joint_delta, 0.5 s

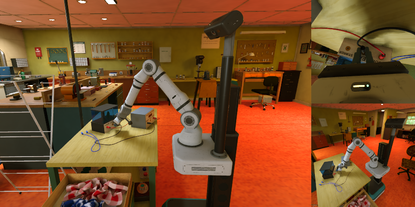R joints 19 35 116 -126 22 118, 619 -268 54, 51 -50 -70, 38 86 -34, 13. Torso joints 490. Base. Camera 224 998 569, 5 -96 -26, -100 -5 -1

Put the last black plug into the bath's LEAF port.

R502507485514494484488 B500500500
